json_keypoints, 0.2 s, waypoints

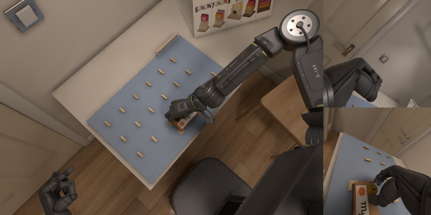R 443 -60 52, -1 -1 -100, 64 77 -1, 33, tips 12 16 104, 20 62 106, 6 62 106, -9 34 52, -18 33 46. L 504 289 340, 25 -97 1, -97 -25 1, 0, tips 18 -37 67, 15 -40 105, 5 -37 63, -8 -34 56, -19 -32 50. Camera 342 179 868, 20 -26 -94, -74 -67 3
{"right": {"points": [443.7, -58.4, 172.5, 425.8, -80.0, 52.8, 459.7, -39.1, 52.1], "thumb": [12.4, 16.3, 104.4], "index": [19.7, 61.8, 105.5], "middle": [5.6, 62.1, 105.6], "ring": [-8.6, 33.8, 52.3], "little": [-18.4, 33.2, 46.4]}, "left": {"points": [474.4, 405.6, 339.4, 494.8, 286.9, 340.3, 514.1, 291.9, 340.1], "thumb": [18.1, -36.9, 67.4], "index": [14.9, -39.8, 104.5], "middle": [4.8, -36.9, 62.9], "ring": [-8.2, -33.7, 55.6], "little": [-19.1, -32.4, 50.0]}}

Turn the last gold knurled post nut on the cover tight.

{"right": {"points": [444.3, -58.0, 173.1, 432.4, -82.9, 53.2, 454.9, -34.0, 52.9], "thumb": [12.6, 16.1, 104.4], "index": [19.6, 62.0, 105.5], "middle": [5.6, 62.7, 105.6], "ring": [-8.6, 33.7, 53.8], "little": [-18.3, 33.1, 49.3]}, "left": {"points": [474.7, 406.2, 339.9, 494.9, 287.5, 340.3, 514.2, 292.5, 340.3], "thumb": [18.1, -37.0, 67.4], "index": [14.5, -39.5, 104.5], "middle": [5.0, -36.7, 63.3], "ring": [-8.0, -33.3, 56.3], "little": [-18.8, -32.3, 50.7]}}
